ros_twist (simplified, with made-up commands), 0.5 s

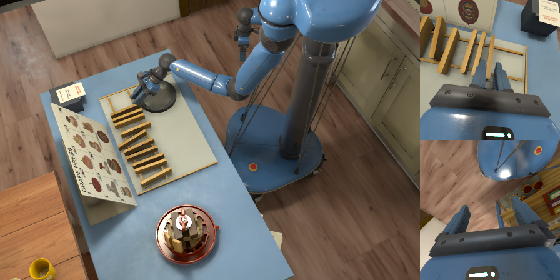R 176 -215 789, 0 0 -100, 0 100 0, 94. L 630 151 860, 65 41 -65, 53 -85 0, 21. Base. Camera 207 1213 2355, 5 -51 -86, -100 -7 -2

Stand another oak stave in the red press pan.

right_twist: {linear: {x: 0.000, y: 0.000, z: 0.000}, angular: {x: 0.00, y: 0.00, z: 0.00}}
right_gripper: {position: 0.094}
left_twist: {linear: {x: 0.000, y: -0.001, z: -0.069}, angular: {x: 0.00, y: 0.00, z: 0.00}}
left_gripper: {position: 0.000}
cmd_vel: {linear: {x: 0.000, y: 0.000}, angular: {z: 0.000}}
